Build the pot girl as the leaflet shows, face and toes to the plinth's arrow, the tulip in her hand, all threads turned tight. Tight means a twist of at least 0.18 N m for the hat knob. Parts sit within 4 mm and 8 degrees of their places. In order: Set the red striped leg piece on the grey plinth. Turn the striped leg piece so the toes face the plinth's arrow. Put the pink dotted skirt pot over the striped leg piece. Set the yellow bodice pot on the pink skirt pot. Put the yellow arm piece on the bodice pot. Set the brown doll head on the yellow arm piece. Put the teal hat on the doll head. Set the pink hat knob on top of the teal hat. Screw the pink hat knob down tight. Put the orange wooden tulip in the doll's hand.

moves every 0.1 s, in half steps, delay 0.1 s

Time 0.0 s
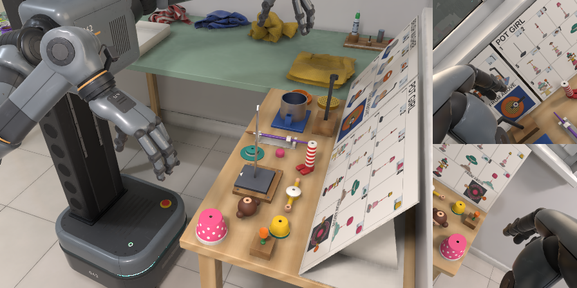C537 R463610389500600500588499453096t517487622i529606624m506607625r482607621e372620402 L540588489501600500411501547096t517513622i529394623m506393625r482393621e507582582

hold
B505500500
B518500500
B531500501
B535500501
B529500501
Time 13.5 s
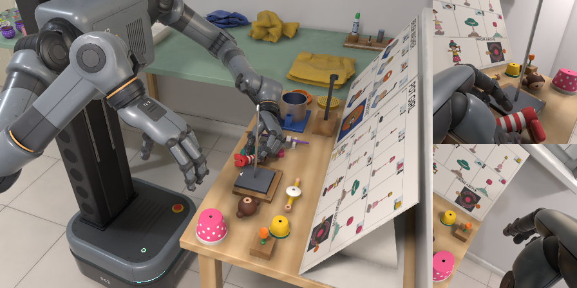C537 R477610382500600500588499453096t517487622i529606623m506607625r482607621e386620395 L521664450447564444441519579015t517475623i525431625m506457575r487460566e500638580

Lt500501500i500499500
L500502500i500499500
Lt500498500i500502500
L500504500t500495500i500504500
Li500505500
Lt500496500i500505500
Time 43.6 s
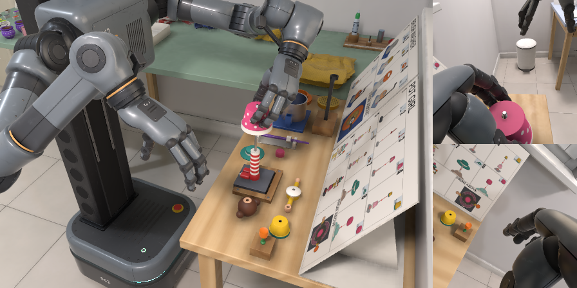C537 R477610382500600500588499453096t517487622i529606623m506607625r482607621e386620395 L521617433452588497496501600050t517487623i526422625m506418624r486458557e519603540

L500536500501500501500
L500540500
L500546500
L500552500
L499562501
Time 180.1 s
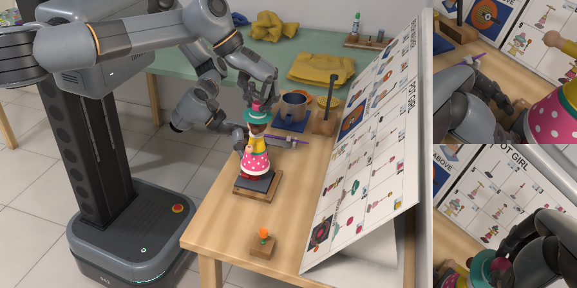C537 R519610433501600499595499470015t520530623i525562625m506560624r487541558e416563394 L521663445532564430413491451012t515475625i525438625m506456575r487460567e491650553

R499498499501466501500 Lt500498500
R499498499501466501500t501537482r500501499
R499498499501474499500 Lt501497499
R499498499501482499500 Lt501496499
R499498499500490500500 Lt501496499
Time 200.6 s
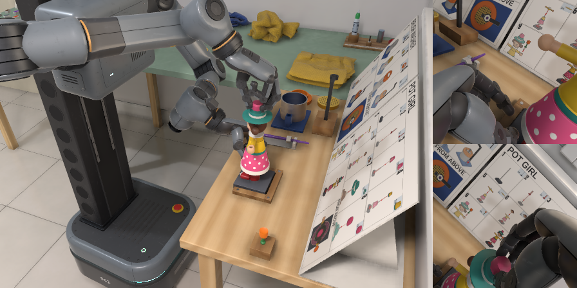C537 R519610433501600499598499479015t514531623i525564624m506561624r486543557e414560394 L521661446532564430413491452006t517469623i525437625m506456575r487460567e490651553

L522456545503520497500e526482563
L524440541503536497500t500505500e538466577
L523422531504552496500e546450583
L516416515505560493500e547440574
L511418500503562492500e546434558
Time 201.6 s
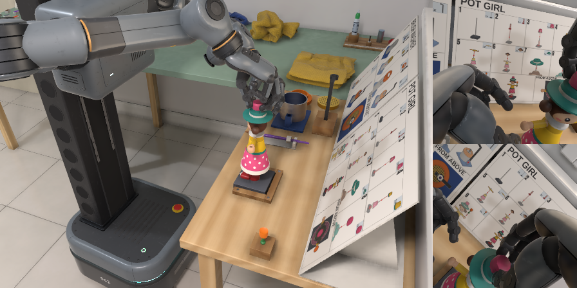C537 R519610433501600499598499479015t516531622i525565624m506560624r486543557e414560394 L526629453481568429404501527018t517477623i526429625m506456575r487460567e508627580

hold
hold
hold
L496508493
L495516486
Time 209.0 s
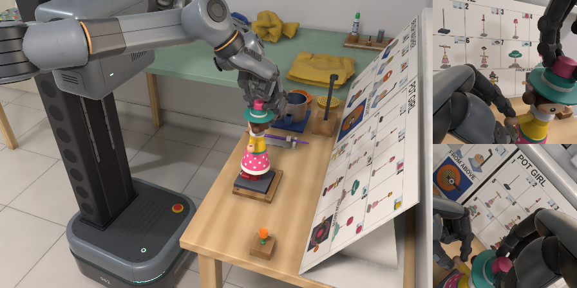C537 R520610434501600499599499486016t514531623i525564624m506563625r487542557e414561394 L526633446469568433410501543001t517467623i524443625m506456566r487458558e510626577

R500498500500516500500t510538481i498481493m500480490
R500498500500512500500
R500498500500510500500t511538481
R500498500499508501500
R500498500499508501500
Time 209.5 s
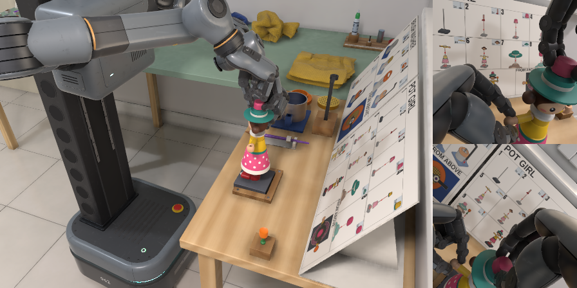C537 R520610434501600499596499474015t514532623i525564624m506563624r486542556e416560395 L526633446469568433410501543001t517467623i524442625m506456566r487458558e510626577

R500498500500510500500
R500498500500510500500
R500498500500508500500
R500498503500508500500
R499498501500510500500
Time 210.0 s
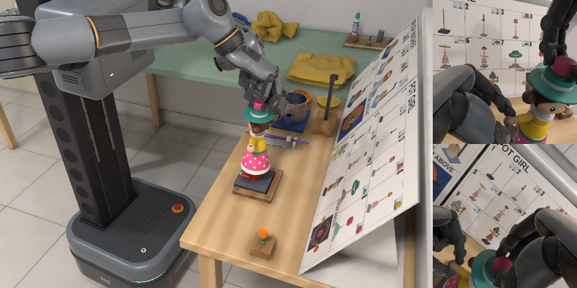C537 R520610434501600499594499466015t514532623i525564624m506563624r486542556e417559395 L526633446469568433410501543001t517467623i524442625m506456566r487458558e510626577

R500498500500508500500t511538481
R500498500500510500500
R500498500501516501500
R501498501500520503500
R501498501499518501500
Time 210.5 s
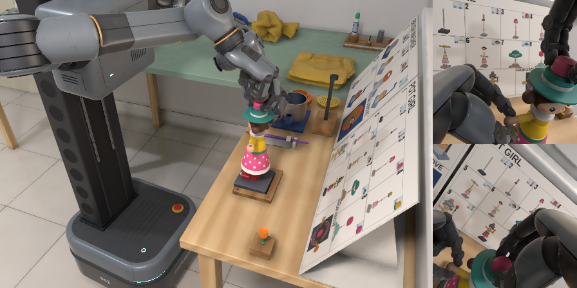C537 R520610434501600500590499457015t516532623i525564624m506562624r486542556e418559396 L526633446469568433410501543001t517467623i524442625m506456566r487458558e510626577

R500498503500514500500
R499500501500508500500
Lt501494498i500507497
Lt501494499i500506498
Rt511538480i498480492
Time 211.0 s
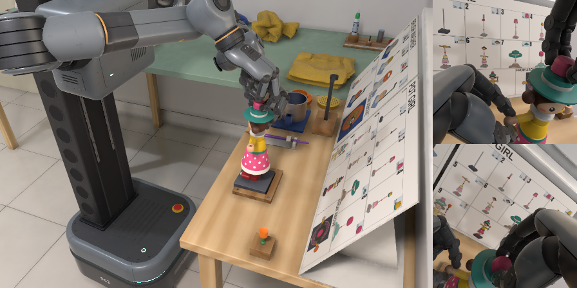C537 R520610434501600500586499449015t516532623i525564624m506562624r486542556e421559397 L526633446469568433410501543001t517466623i524442625m506456566r487458558e510626577

R500498500500502500500
R501498501500506500500
R503498500500512500500
R503498500500518500500
R503498500500522500500e518490511
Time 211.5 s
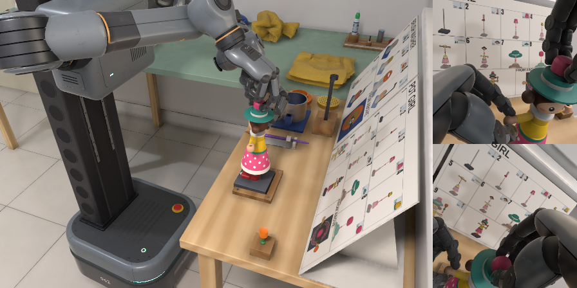C537 R520610434501600500583499445015t518531623i525564624m506562624r486542556e421559397 L526633446469568433410501543001t517466623i525441625m506456566r487458558e510626577

R501498501500524500500
R501500501499526501500
R500498500500526503500
R500498500501526501500
R501498499500526500500 Li499508497
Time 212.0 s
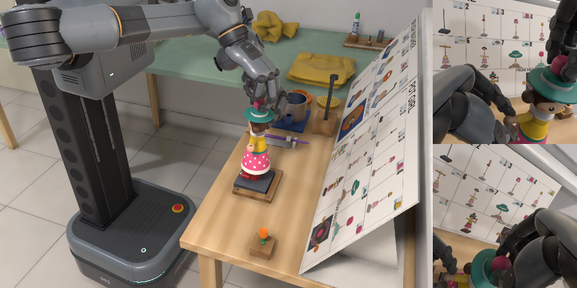C537 R520610434500600500569500428015t518531623i525564624m506562624r486542556e426557400 L526633446469568433410501543000t517466623i525441626m506456566r487458558e510626577

R500498500500526500500
R501498501500524500500 Lt501494498i499509497
R501498501500524500500 Lt501493498i499510497m500499499r500499499
R500498500500526500500e521490516 Lt501492497i499511496m500499498
R500498500500524500500 Lt502491497i499513495r500499498
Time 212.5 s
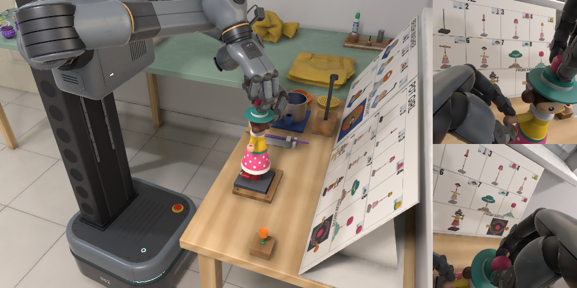C537 R520610434501600500552499414015t517531623i525564624m506562624r486542556e431556402 L526633446469568433410501543000t516465623i525441625m506455565r487458558e510626577

R500498500499516501500 Lt502489497i499514495
R500498500500510503500
R500498500500506500500
R500498500500506500500 Lt502489496
hold
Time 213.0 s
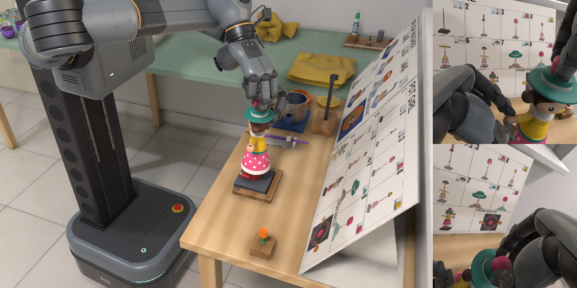C537 R520610434501600499542499409015t517531623i525564624m506562624r486542556e434555405 L526633446469568433410501543000t516465623i524442625m506455564r486457556e510626577

R500500500500500500500
hold
R499500501500500500500
hold
hold
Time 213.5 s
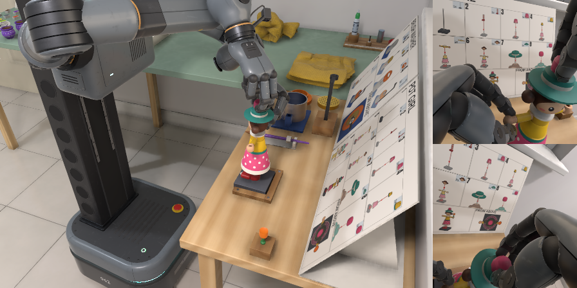C537 R520610434501600499543499410015t517531623i525564624m506562624r486542556e434555404 L526633446469568433410501543000t516465623i524442625m506455564r486457556e510626577

Rt507531487i499483494m500485493 Lt502491498i499511496
Rt503513496i499494498m500494497 Lt501497499i500504498
Rt500499500i500501500m500501500 Lt500501500i500499500
Rm500501500 Li500499500
Rt501499500i500502500m500501500 Lt500502500i500498500
Rt501499500i500502500m500502500 Lt500502500i500498500
Rt501495500i501505500m500505500r500500501 Lt500505500i500494500m500500501r500500501
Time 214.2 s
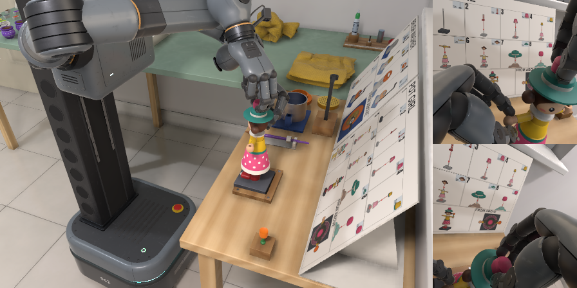C537 R520610434501600499542499409021t517528624i525566624m506564625r486542556e434555405 L526633446469568433410501543004t516467623i525439625m506455564r486457556e510626577

Rt501491500i501508500m500509500r500499505 Lt501511500i501490499m500501505r500501505
Rt500493499i501505500m500509499r500497506 Lm500500506
Rt500497500i500501500r500498507 Lm500500506r500501505
Ri500499500m500501500r500499505 Li500498500m500500506r500501505
Rm500498500r500500504 Lm500501505r500501504
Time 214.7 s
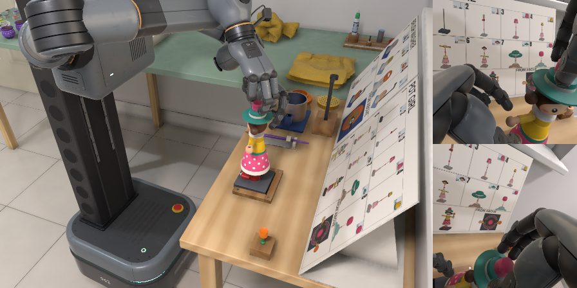C537 R520610434500600499542499409037t517520623i526572624m506575624r487540564e434555405 L526633446469568433410501543019t517478623i526429624m506456571r487458562e510626577

Rt499501500m500497501 Lr500501503
Lr500501502
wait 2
L500498500
L505490512
L512482525
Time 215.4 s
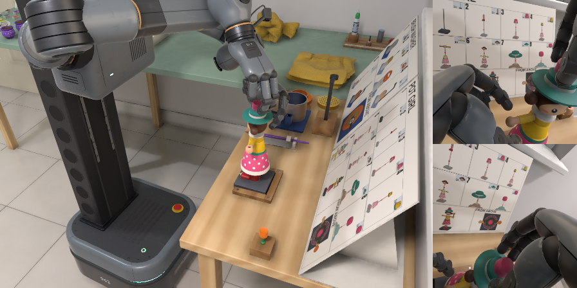C537 R520610434500600499542499409034t516521623i526572624m506572625r487540566e434555405 L526633446469568433410501543019t517479623i526429625m506457575r487460567e510626577

R500498500 L520470539
L525460551
L527456556
L525456556
L519466545e495458542
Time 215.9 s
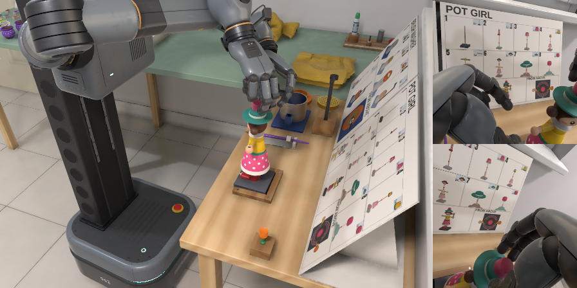C537 R520610434500600499542499409034t516521623i526572624m506572625r487540566e434555405 L533623459469567433410501543019t517479623i526429625m506457575r487460567e510618588

L516476532
L509486516
hold
hold
hold
R500482500500502500500
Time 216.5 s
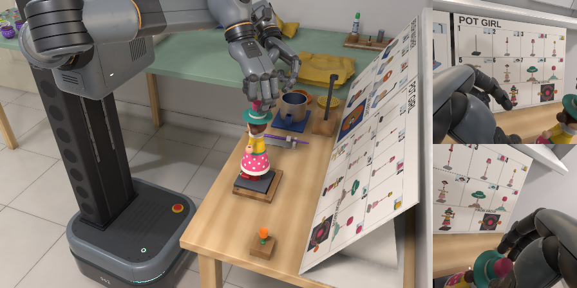C537 R520610434500600499542499409034t516521623i526572624m506572625r487540566e434555405 L535619465469567433410501543019t517479623i526429625m506457575r487460567e509611594

R500462500500506500500t500499500i500501500m500501500
R496450496501506499500
R492452488502506496500
R481472468502506496500
R471498448503504494500e450502472
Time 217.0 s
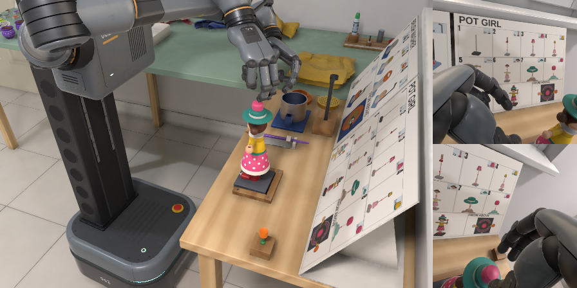C537 R519599432503600500537499407036t516520623i526573624m506573625r487540566e430552404 L536619465469567433410501543019t517479623i526429625m506457575r487460567e509611594

R466528425503504494500e436514463
R464550411502504493500e431528460
R470566408502504493500e434534463
R477576410503504494500e443536471
R488582413503504494500e457536477
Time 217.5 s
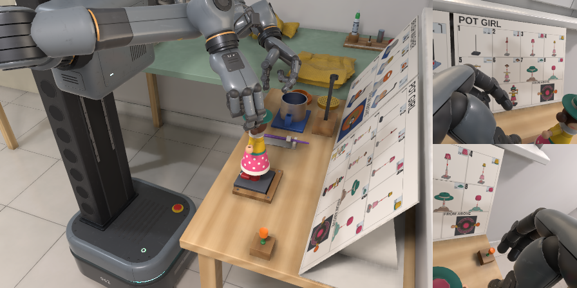C537 R512609412508600502534499406036t516520623i526573624m506573625r487540566e416557396 L535619465469567433410501543019t517479623i526429625m506457575r487460567e509611594

R496584416502504493500e471536483
R503590418502504493500e482534487
R507592422502504493500
R511586430502504493500
R512580440
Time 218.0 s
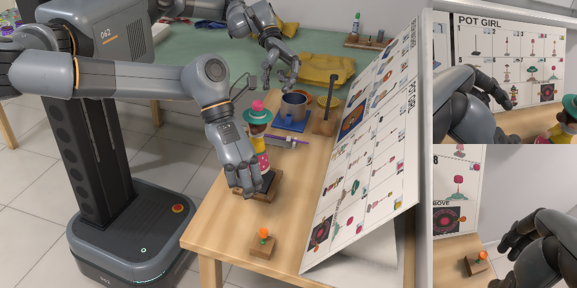C537 R511635387514599504531500405036t516520623i526573624m506573625r487540566e409569391 L535619465469567433410501543019t517479623i526429625m506457575r487460567e509611594

R510562455500502494500
R507540472
R503518486
hold
hold
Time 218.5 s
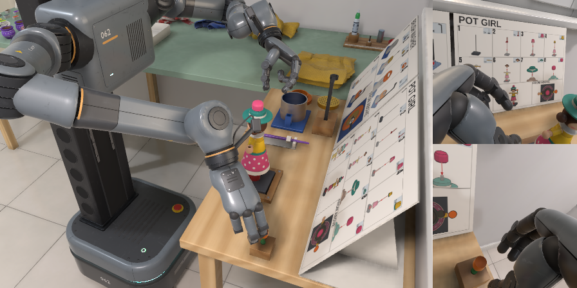C537 R513647378516599504530499405036t516520623i526573624m506573625r487540566e410574390 L535619465469567433410501543019t517479623i526429625m506457575r487460567e509611594

hold
R515506505
R528514510
R527520508
R520520506t500503500i500498500m500497500
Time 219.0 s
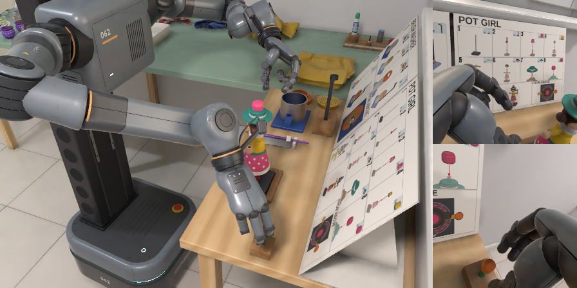C537 R517649380516599504530499404036t516520623i526573624m506573625r487540566e414575390 L535619465469567433410501543019t517479623i526429625m506457575r487460567e509611594

R511520503t500505500i500496500m500494500
R504520502i500496500e510504502
R501512501t500504500i500496500m500496500
R503502500t501502500i500499500m500498499
Rt501506499i500498500m500497499r500501499
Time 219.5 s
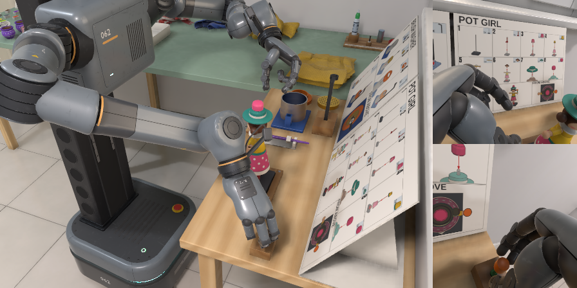C537 R519654380516599504530499404025t516526624i525568624m506567625r487540566e418577391 L536619465469567433410501543019t517479623i526429625m506457575r487460567e509611594

Rt500499500i500501500m500499500r500500501
Rt500503500i500498500m500498500r500500499
Rt500499500m500501500r500500501
Rt500504500i500496500m500496500
R500502500i500496500m500496500
Rt500503500i500496500m500496500
Rt500503500i500496500m500495500
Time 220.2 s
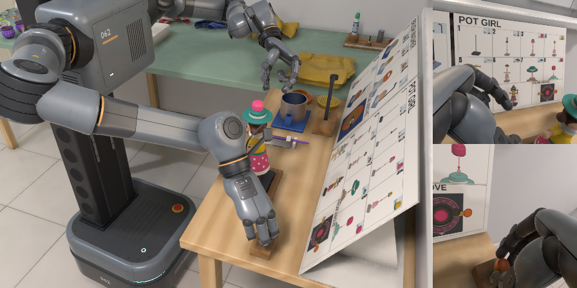C537 R519654380517599504530499404015t517531623i525564624m506561624r487540567e418577391 L535619465469567433410501543019t517479623i526429625m506457575r487460567e509611594

Rt500503500i500496500
Rt500499500i500499500m500500499
Rt500504499i500499499m500499499r500500499
Rt501508498i500497499m500498499r500500497
hold
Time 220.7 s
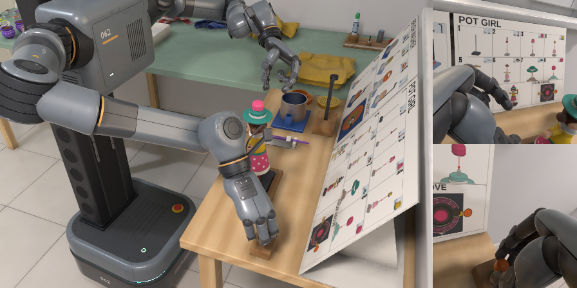C537 R519654380517599504530499404012t517532623i525562624m506559624r487540566e418577391 L536619465469567433410501543019t517479623i526429625m506457575r487460567e509611594

R499490501i500496499m500497499r500500497
R499470501m500496499r500500497
R500450506501494499500i500495499r500500497
R496436517501482499500t500507498r500500497
R489424538501470501500
